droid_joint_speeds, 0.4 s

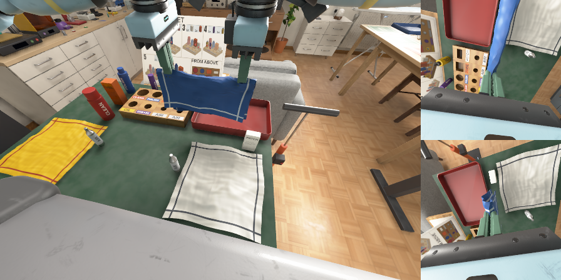R joints 146 7 -93 76 -69 96 -19, 517 8 244, 9 -1 -100, -100 3 -9, 2. L joints 142 37 -88 93 105 -102 -35, 525 193 242, 9 0 -100, -100 4 -9, 2. Torso joints 381. Base. Head 12 52. Camera 197 16 416, 60 13 -79, 21 -98 0

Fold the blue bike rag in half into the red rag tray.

[-0.01, 0.02, -0.01, -0.02, -0.04, -0.02, -0.05, 1.00, -0.02, -0.05, 0.00, -0.06, -0.05, 0.02, -0.01, 1.00, 0.000, 0.000, 0.000, 0.000, 0.00, 0.00]
